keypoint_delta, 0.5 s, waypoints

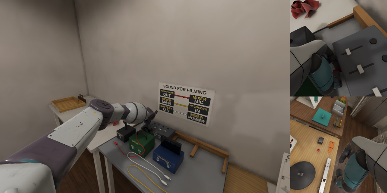R 640 340 25, -15 97 21, 56 26 -79, 10, tips 24 37 133, 26 80 136, 9 54 93. L 36 649 876, 36 93 -8, 74 -34 -58, 0, tips 20 -43 133, 28 -70 136, 9 -55 78. Base. Head 40 18. Camera 675, 0 31 95, 100 0 0

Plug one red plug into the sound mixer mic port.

R501501501502501497497498504t500500500i500500499m500500499 L500500502499500500499500500t500501500i500499500 B500500500 E500500
